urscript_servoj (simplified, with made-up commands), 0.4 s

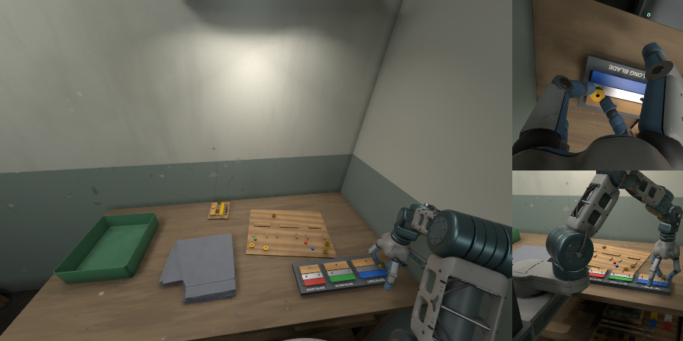R joints 93 -54 33 99 0 48 -99, 371 -426 66, 0 0 -100, 50 86 0, 18, tips 0 -18 156, 98 0 155, 0 19 156, -98 0 156. Torso joints 577. Base. Camera 29 152 772, 85 -10 -52, -12 -99 0
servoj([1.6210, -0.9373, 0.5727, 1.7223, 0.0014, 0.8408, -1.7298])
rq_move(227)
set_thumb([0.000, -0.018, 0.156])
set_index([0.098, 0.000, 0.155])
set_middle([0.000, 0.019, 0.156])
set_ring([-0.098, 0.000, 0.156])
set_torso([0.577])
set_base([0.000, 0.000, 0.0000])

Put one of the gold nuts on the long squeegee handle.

servoj([1.6192, -0.9347, 0.5873, 1.7251, 0.0012, 0.8241, -1.7305])
rq_move(229)
set_thumb([0.000, -0.019, 0.156])
set_index([0.099, 0.000, 0.155])
set_middle([0.000, 0.020, 0.156])
set_ring([-0.098, 0.000, 0.155])
set_base([0.000, 0.000, -0.0004])
